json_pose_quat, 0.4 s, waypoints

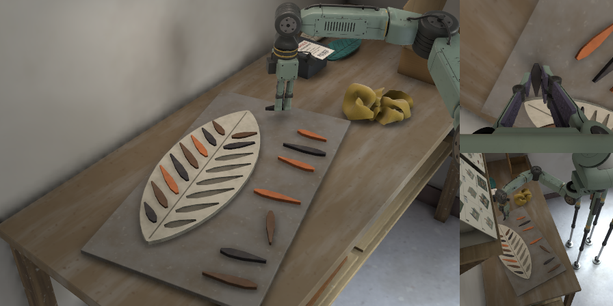R 787 -49 62, 0 0 -100, -79 61 0, 18. Base. Camera -6 1050 917, 53 -59 -61, -74 -67 1
{"arm": {"position": [0.787, -0.049, 0.062], "rotation": [0.003, -0.440, 0.898, 0.000], "gripper": 0.018}, "base": [0.000, 0.000, 0.000]}

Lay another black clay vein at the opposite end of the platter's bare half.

{"arm": {"position": [0.766, 0.058, 0.070], "rotation": [0.001, -0.716, 0.698, -0.002], "gripper": 0.014}}
